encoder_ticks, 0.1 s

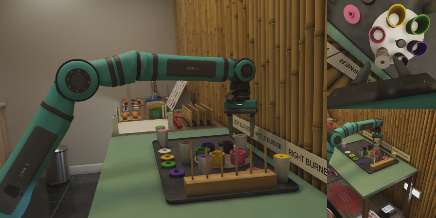R joints -31 29 66 0 84 -49, 815 459 901, 0 0 -100, -99 17 0, 63. Base. Camera 806 -617 1168, -25 96 -15, 97 24 -6
1691,2378,2804,2046,3006,1494,63,0,0,2048

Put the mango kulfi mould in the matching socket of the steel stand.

1722,2377,2749,2046,3062,1429,63,0,0,2048
